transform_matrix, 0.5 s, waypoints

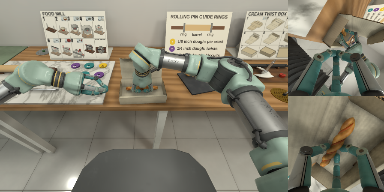R 589 11 25, 33 2 -95, -94 -5 -33, 26, tips 0 -26 146, 14 11 143, -14 11 143. L 509 173 97, 23 -83 -51, 90 -2 44, 0, tips 0 7 146, 5 -2 147, -5 -2 147. Base. Head 0 46. Camera 125 2 464, 68 0 -73, 0 -100 0
right matrix: 0.054 -0.944 0.327 0.589 -0.999 -0.051 0.018 0.011 0.000 -0.327 -0.945 0.025; gripper: 0.026; thumb: 0.000 -0.026 0.146; index: 0.014 0.011 0.143; middle: -0.014 0.011 0.143
left matrix: 0.372 0.900 0.228 0.509 0.557 -0.020 -0.831 0.173 -0.743 0.436 -0.508 0.097; gripper: 0.000; thumb: 0.000 0.007 0.146; index: 0.005 -0.002 0.147; middle: -0.005 -0.002 0.147
base: 0.000 0.000 0.000
head: -0.001 0.800

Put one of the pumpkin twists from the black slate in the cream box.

right matrix: 0.058 -0.925 0.376 0.570 -0.998 -0.054 0.022 0.000 -0.001 -0.376 -0.927 0.092; gripper: 0.074; thumb: 0.000 -0.044 0.147; index: 0.039 0.022 0.147; middle: -0.039 0.022 0.146
left matrix: 0.372 0.900 0.228 0.509 0.557 -0.020 -0.830 0.173 -0.742 0.436 -0.509 0.097; gripper: 0.037; thumb: 0.000 -0.017 0.130; index: -0.027 0.016 0.118; middle: 0.026 0.016 0.119
head: -0.002 0.799
